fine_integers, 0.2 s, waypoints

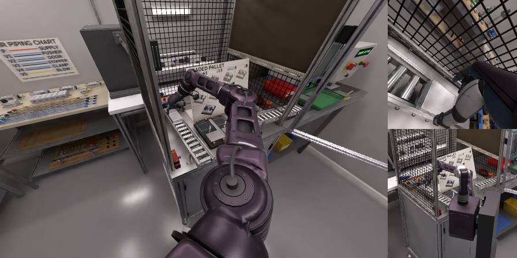R 460 -520 108, 11 -12 -99, 70 71 -1, 47, tips 13 -1 104, 13 80 105, 5 36 62, -8 34 55, -18 33 50. Base. Head -60 43. Camera 93 -76 514, 36 -63 -68, -87 -50 0
46008,-52045,10825,11382,27678,-1129,4694,1302,-129,10409,1273,8025,10535,510,3625,6247,-796,3371,5512,-1778,3286,5014,0,0,0,-10504,7506

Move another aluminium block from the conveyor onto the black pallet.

47058,-52486,10052,11371,27634,-1281,4689,1299,-113,10411,1269,8029,10533,511,3624,6212,-799,3371,5513,-1728,3295,4969,12,-11,-1,-10499,7506
